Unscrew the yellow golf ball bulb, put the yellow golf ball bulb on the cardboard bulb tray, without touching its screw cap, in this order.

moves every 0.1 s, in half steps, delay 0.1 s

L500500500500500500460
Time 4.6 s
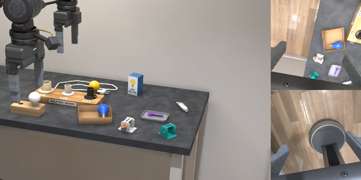C522 R439607510500600500474500403110e385528470 L448609616500600500526500597110e390530641

L501504510500508500460
L505514528500518500460
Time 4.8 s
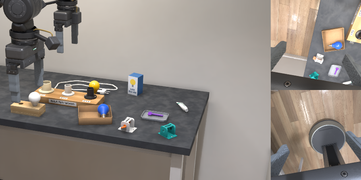C522 R439607510500600500474500403110e385528470 L448609616500600500526500597110e390530641

L512526555500536500467
L517540581500554500500
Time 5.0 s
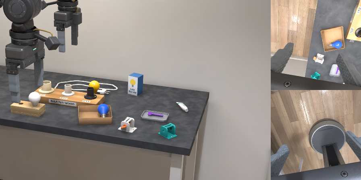C522 R439607510500600500474500403110e385528470 L449609618500600500531500595085e390530642

L521548599500568500500
L523552606500572500500
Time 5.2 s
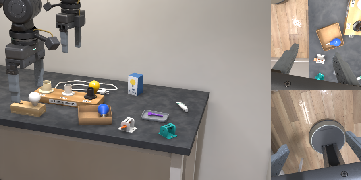C522 R439607510500600500474500403110e385528470 L451614627500600500550501587066e391532644

L524550608501572499500
L523550609501574499500
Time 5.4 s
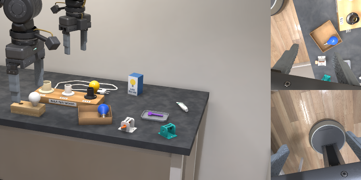C522 R439608510500600500474500403110e385528470 L453619637499600499569501573066e391535646

L524550608501574499500
L523552609501574499500
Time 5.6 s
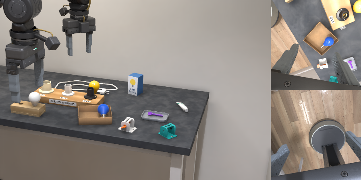C522 R439608510500600500474500403110e385528470 L455622645500600499580501560066e393538648

L524552608501574499500
L524554611501574499500
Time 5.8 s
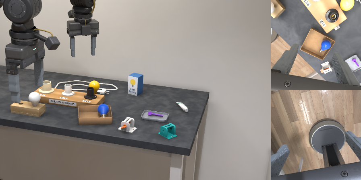C522 R439607510500600500474500403110e385528470 L457627655500600499592501539066e395540648

L524554608501570499500
L524558605501564499500
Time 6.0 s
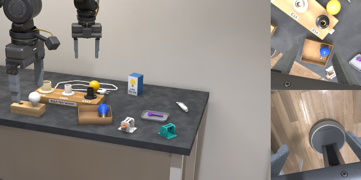C522 R439607510500600500474500403110e385528470 L459633668499600499599501510066e399543649

L523564601501554499500
L521570594501542499500
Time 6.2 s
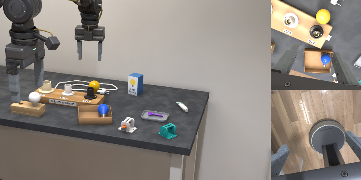C522 R439607510500600500474500403110e385528470 L462639677499600499599501490066e404548649

L516568579501526499500
L512556558501514499500
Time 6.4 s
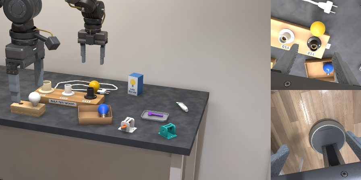C522 R439608510500600500474500403110e385528470 L463645686499600499597501477066e409555649

L508536534
L504516513
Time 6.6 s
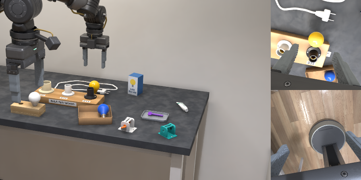C522 R440608510500600500474500403110e385528470 L464650690499600500597501474066e412561650

hold
hold
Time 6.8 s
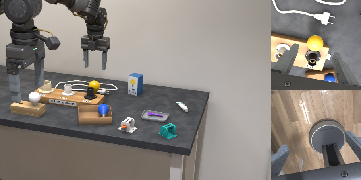C522 R439608510500600500474500403110e385528470 L465652692500600500596500474066e413564650

L500500500
hold
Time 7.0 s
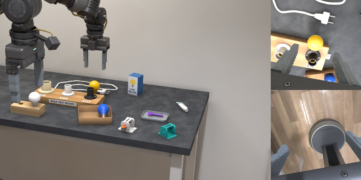C522 R439607510500600500474500403110e385528470 L465652692500600500596500474066e413563650

hold
L500514494
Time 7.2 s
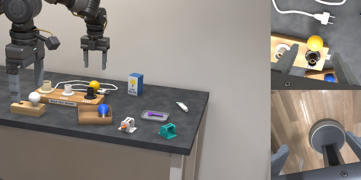C522 R439608510500600500474500403110e385528470 L465652692500600500596500474066e413564650

L499532490
L496556487
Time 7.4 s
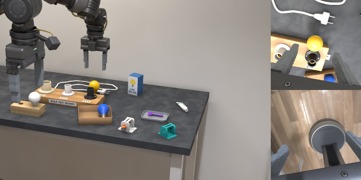C522 R439608510500600500474500403110e385528470 L465653692500600500597500474066e413564650

L496572487
L497578489
